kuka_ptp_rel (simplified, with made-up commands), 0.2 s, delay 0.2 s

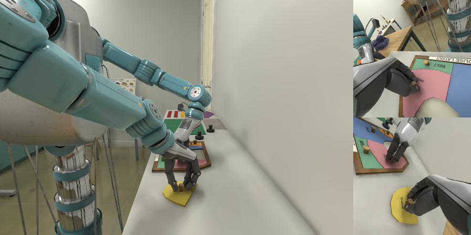R joints 49 69 -89 119 19 -39 60, 378 -269 23, 0 -1 -100, 93 37 -1, 17, tips 15 31 124, 21 63 125, 4 63 125. L joints 65 -13 -84 38 -85 73 93, 408 -106 29, 5 9 -99, 65 75 10, 8, tips 16 -34 125, 21 -58 126, 4 -56 126. Torso joints 391. Base. Camera 308 -752 319, 12 97 -22, 99 -13 -1

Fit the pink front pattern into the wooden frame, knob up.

R: GRIP(5.3)
R: SET_thumb({thumb_x 0.3, thumb_y 2.3, thumb_z 0.2})
R: SET_index({index_x 0.0, index_y -1.0, index_z 0.0})
R: SET_middle({middle_x -0.2, middle_y -2.4, middle_z 0.0})
L: PTP_REL {A1 0.04, A2 0.07, A3 0.00, A4 0.17, A5 0.00, A6 0.02, A7 0.11}
L: GRIP(15.1)
L: SET_thumb({thumb_x 0.0, thumb_y 2.0, thumb_z -0.1})
L: SET_index({index_x 0.0, index_y -1.4, index_z -0.1})
L: SET_middle({middle_x 0.0, middle_y -1.0, middle_z 0.0})
